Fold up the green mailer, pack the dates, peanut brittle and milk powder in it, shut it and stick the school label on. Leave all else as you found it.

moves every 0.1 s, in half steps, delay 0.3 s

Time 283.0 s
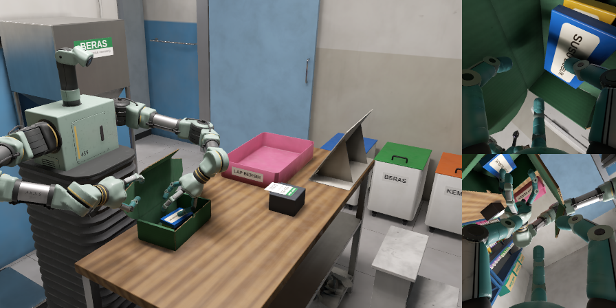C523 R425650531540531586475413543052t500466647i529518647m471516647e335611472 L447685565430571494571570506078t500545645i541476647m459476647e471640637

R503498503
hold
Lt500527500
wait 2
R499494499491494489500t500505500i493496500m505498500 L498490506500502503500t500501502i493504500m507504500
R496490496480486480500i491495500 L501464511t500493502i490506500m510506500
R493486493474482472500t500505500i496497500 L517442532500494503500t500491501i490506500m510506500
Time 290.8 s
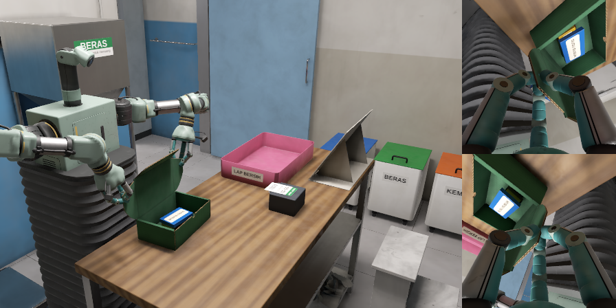C523 R414662536522590538406510531000t500492646i505505646m495504646e343591478 L451663610483590459582490444000t500510646i505496645m495497646e463627702

R515498495495456490500 L514498491495544490500
R518496495497456492500 L513496488497544492500
R520496499498456493500 L513496485495544493500
R521496500497456495500 L512496484495544493500
R520496502495456493500 L512496481495544493500t500476484
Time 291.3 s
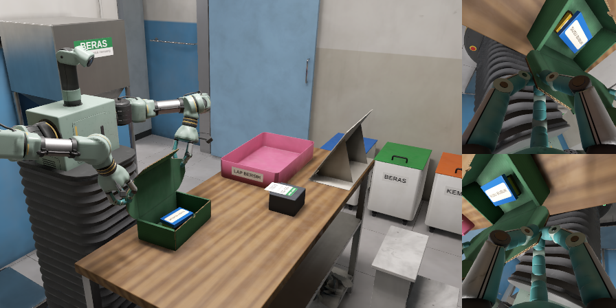C523 R417662535517590540402520498000t500492646i504506645m494503646e347592478 L453663609479590462559481421000t500510646i504495645m494498646e465626699

R523496504495456493500 L510496480497544495500
R523496507498456493500 L510496477497544495500
R525498508498456496500 L508496473497544495500
R526498510500456497500 L507496471498544496500
R526498513500456497500 L505496470498544496500
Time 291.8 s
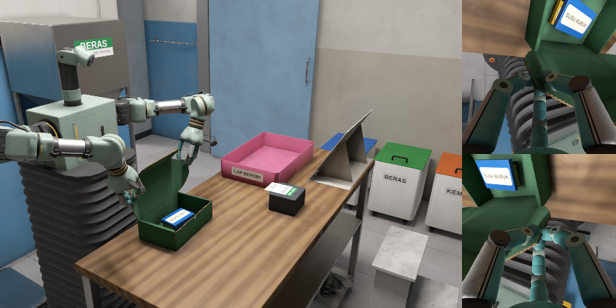C523 R422662534508591542409524465000t500492646i503507645m494503646e355593480 L457662605471590468528476407000t500509646i503494645m494498646e468624693

R526498515500456497500 L502498467500544497500
R525498520500456497500 L499498465499544499500
R525498523499456499500t500525483 L497498465499544499500
R523500526500456497500e563496537 L494500465497544497500
R519500527500458497500 L490500467497544497500
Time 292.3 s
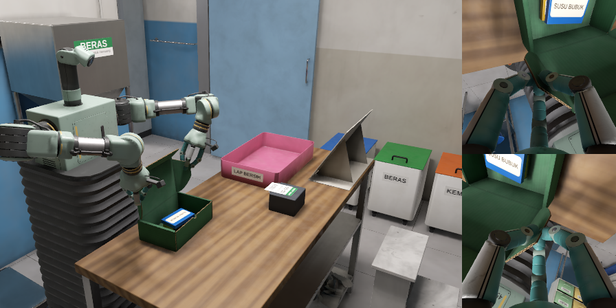C523 R428662535495591542427525436000t500492646i504507645m494504646e367593484 L459662600464591479494475403000t500509646i503495645m494497646e472621681

R514500529500458497500 L487500467497542497500
R513500530500458497500 L485500468499542499500
R510502531500456497500 L483500468497542497500
R507502528503462497500t500520488i479485482m523485481 L481500473496538499500t500480488i478514482m524515480
R501500514504488496500t500507496i492494495m509494495 L488500487494512500500t500493497i492505495m509506495
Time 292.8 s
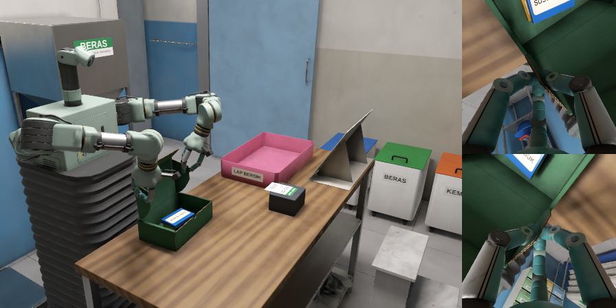C523 R433661540482591537453525415000t500491646i504506645m494505646e379592491 L458662593460591492461475411000t500510646i504495645m495496647e474617668

R494498498507516495500t500499500i500501500m499500500 L497498503492484503500t500501500i500499500m499500500
R489496485510536495500t500499499i501501500m498501500 L505496515490462505500t500502499i501499500m498500500
R488494481508544497500t500498499i502502500m497501500 L507494519490456505500t500503499i502498500m497499500
R487490478507544504500t500497499i503502499m497501499 L510490522498456506500t500504499i503498499m497499499
R487486478505542510500t500489500i511504500m489505500 L510486522505460510500t500511500i511495500m489495499
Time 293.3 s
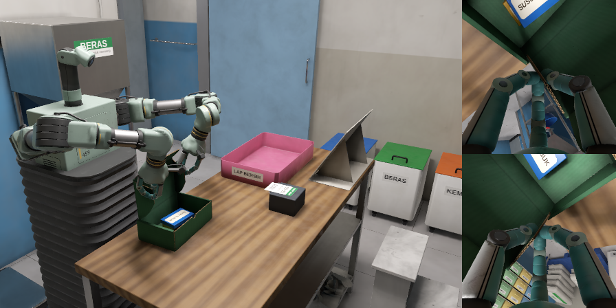C523 R434662544477591534471527408002t500489647i506506646m494505646e384592495 L457662590459591497445473421002t500512647i506495646m494495647e474616661

R490484475504538517500t500481500i521508500m479510500 L513484522512462513500t500518500i521490500m479490499
R490482475504538520500t500476500i530513499m474513500e487496494 L514482523515462516500t500523500i530486499m475487499
R490482472504536522500i529512498m482510500 L516482525515462516500t500516500i528487498m482491500
R490480472506536524500t500491500i514506500m492505500 L516480525515464519500t500508500i516492499m491495500
R491478468509532526500i501500501 L518478524514468523500i501499501
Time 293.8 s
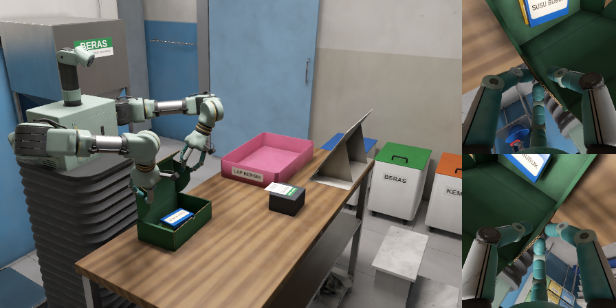C523 R432660539487589545442530424027t500477647i516512646m482511646e375594488 L459660594457589483475470408027t500524646i516488646m483489646e474620672

R492476464514530526500i495498501 L523476526513470528500i495503502
R492476461517528526500i495498501 L526474528512472529500
R491476465518524522500 L523476528506476527500i497502501
R482482478519516503500 L507480525491484516500
R473486494517508481500 L489488525473492503500i499500500
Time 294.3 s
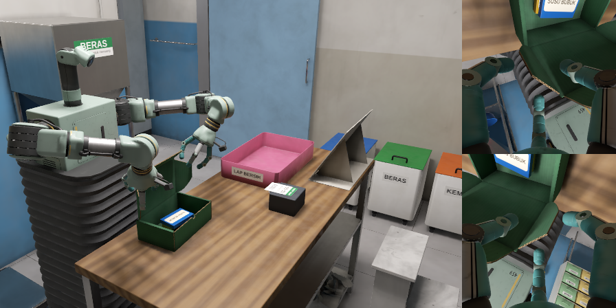C523 R431655532484583554419520445066t500460647i538521646m466520646e372594486 L464656599447583480506480402066t500540647i538478646m466480646e473620677

R466490505518502465500 L474492523461498492500
R464490508517500459500 L469492523458500490500
R464494508517500459500 L470492522457500488500
R466496508519502461500 L474496520457500491500
R468498506519502461500e425538476 L476498521457498491500
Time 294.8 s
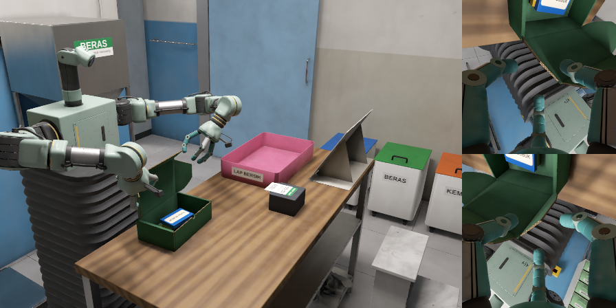C523 R427652528492574567414529458064t500460647i535520647m466520646e362598480 L465652604442574466519471406064t500540647i535480647m465480646e470623687

R468498506519500461500e422542479 L476498521457498491500
R465500506517500459500e424544483 L473498524458498490500
R465500506517500459500 L472498523458500490500
R466500508517502459500 L473502521457500491500
R466502508519502461500 L474502520457500491500
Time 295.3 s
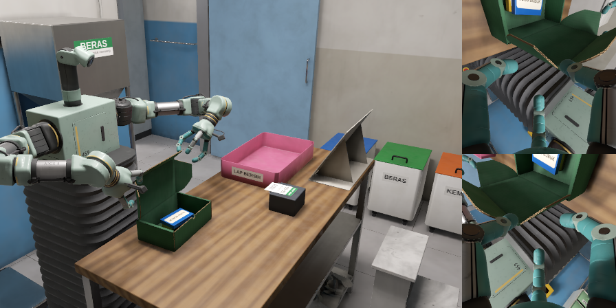C523 R421651530514563577428559464064t500460647i535520647m466520646e343607473 L459651608448563442516441421064t500540647i535480647m465480646e461631705

R466504508519500461500 L476504521457500491500
R469504507519500461500 L476504521457500488500
R469504507519500461500 L474506520455500490500
R471506509516500464500 L476506518460498491500
R479504505511500475500 L482502514473498494500
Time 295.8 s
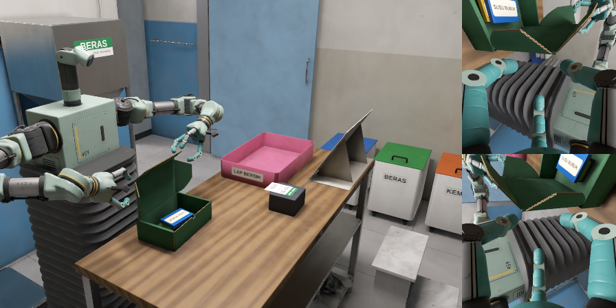C523 R414651532532544584450583475064t500460647i535520647m466520646e326618471 L454651613453545424510417445064t500540647i535480647m465480646e450634720

R489500503
hold
L500500500
R499498501500500500500
hold
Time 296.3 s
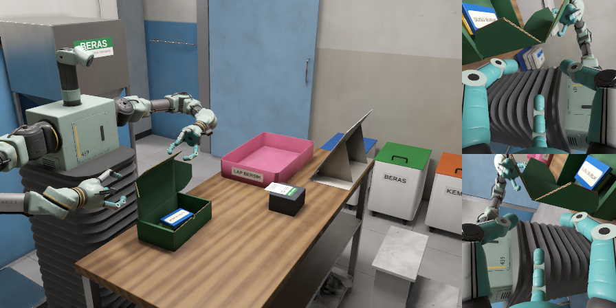C523 R409652533540527588471594484064t500460647i535520647m466520646e317625472 L450652616456527415505406468064t500540647i535480647m465480646e441633728

hold
R518508522496506507500 L503508470510502501500
R538518539491512513500 L509518441517502499500e555528444
R548516545483508504500 L513516431513504488500
R546508533477498487500 L511508443501508474500
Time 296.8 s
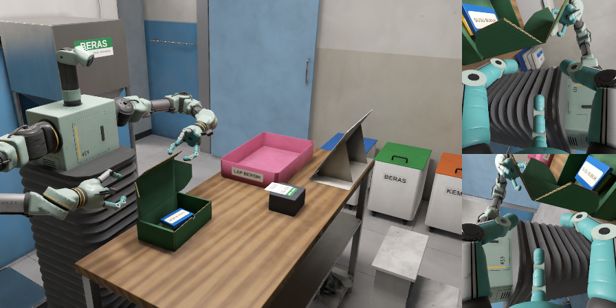C523 R409652533540526588471595484064t500460647i535520647m466520646e316625472 L450652616455526414505405468064t500540647i535480647m465480646e441633728

R537500528476490473500 L502500453491512465500
R533500529478486467500 L493500456484514464500
R526506534488488471500e547510499 L485506460483512474500
R523514531498488482500e550514501 L485514463485512487500i500501500
R531516514507492501500e552514501 L504516466496508507500
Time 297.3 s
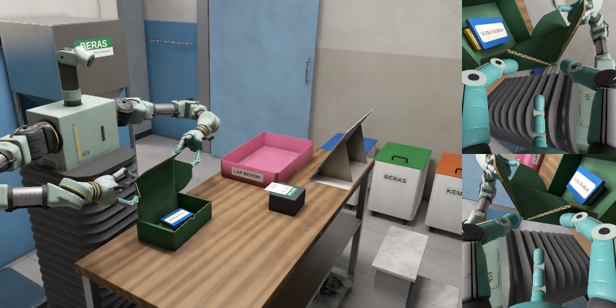C523 R419655540543536583474593473064t500460647i535520647m466520646e327623471 L452655603455536418492407463064t500540647i535479647m465480646e452638717

R538514494514494520500e561512504 L527512470508506524500i500501500
R546512482519498533500e565504505 L542510473518502534500
R544512478521498537500e566508508 L544512475521502537500
R543516479521498537500e564510509 L540516476521502537500
R540518479521498537500e567512512 L538518478521502537500t500499500
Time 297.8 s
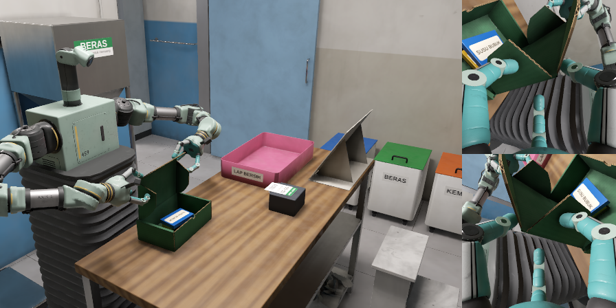C523 R426658545539534586484594470064t500460647i535520646m466520646e337625471 L452658595451533419484406471064t500540647i534480646m465480646e457644708

R539522481519498539500 L538522478521502537500
R539526481519498539500 L538526478522502538500t500498500i501500501
R539530481519498539500 L537530479521502537500
R537532482521500537500 L534534480521502537500i502500501
R533536484521500537500t500502500 L532536483521500537500t500497500
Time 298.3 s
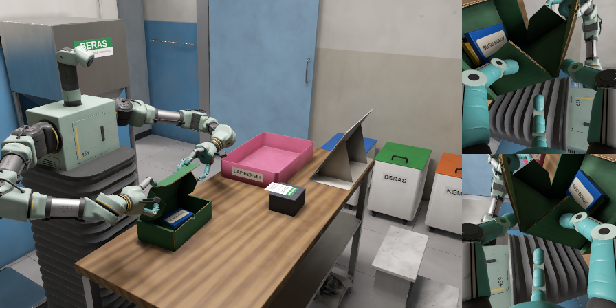C523 R435661539528529591458589484064t500459647i534520646m466520646e351627473 L462662590440530425511411456064t500541647i534480646m465480646e463647696

R528534487519500536500i502499500 L527534484519500536500
R518524492513498525500 L516524491514500526500
Li501501500
hold
Ri501498501 Li501501499
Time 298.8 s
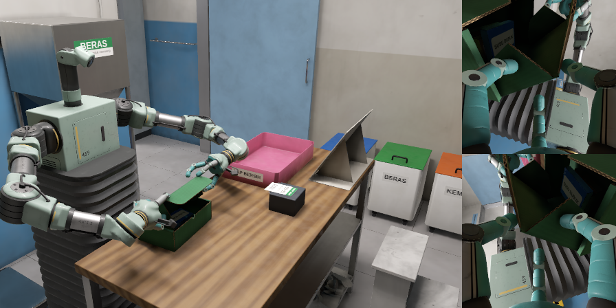C523 R444669535520522596433575497064t500460647i534521646m466520646e365633477 L470669586432522430534425443065t500541647i535479647m465480646e467650683

Lt500497499
L497498500
Li500501500
R496496499t500496500i504501500m496502500
R487486478t500486500i513506500m489506501 Li499502500
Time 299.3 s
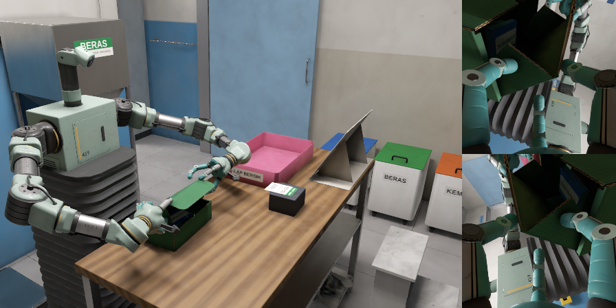C523 R445671535518520596430571498064t500460647i535520647m466520646e367634478 L471671585431520431538429441065t500540647i536480647m465480646e468651681

R481474459497502500500t500479499i520510499m485509500
R489462458485504505500t500486500i520510498
R501456472472506510500t500495500i509506499
R512452487463508515500i499501500m497501500e511416502 L497498500
R515454492460508518500i495499501 Li499502501
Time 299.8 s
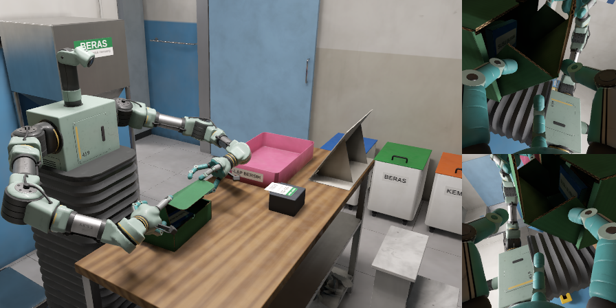C523 R443668530519522596429571498095t500444646i549527647m454527647e365633478 L471671585431521431538429441065t500540647i535479646m465480646e468651681

R515454492460510518500
R516456491458508517500
R516458491460508515500i499499500 Li499502500
R517462496460506515500
R522474514460504512500
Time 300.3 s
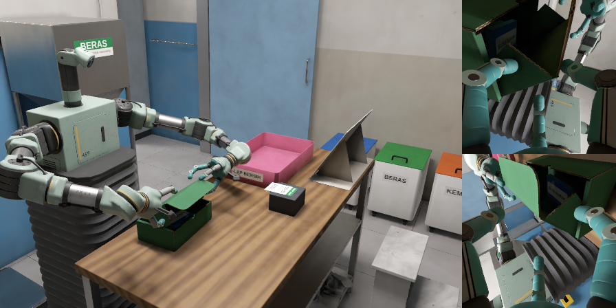C523 R446659526520550584421559484101t500442647i551530647m450529647e365616477 L471671585431521431538429441064t500540646i535480647m465480646e468651681

R529486534457498510500 Lt500496500
R533496548456494507500
R534500552456492507500
R534502552456494507500 Li499502499
R533502553457494510500e574440585
